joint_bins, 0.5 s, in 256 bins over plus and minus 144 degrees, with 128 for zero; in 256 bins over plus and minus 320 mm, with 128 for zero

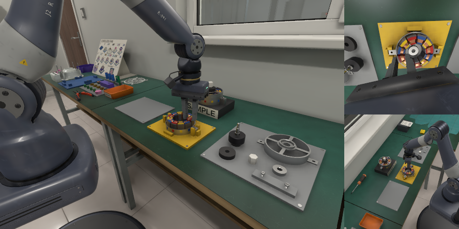R joints 4 39 94 -1 48 -32, 491 -29 62, -1 -1 -100, -48 88 0, 23. Torso joints 428. Base. Camera 174 -464 343, 44 78 -45, 85 -52 -6

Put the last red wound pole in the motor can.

128 128 128 128 128 128 87 128 128 128 128
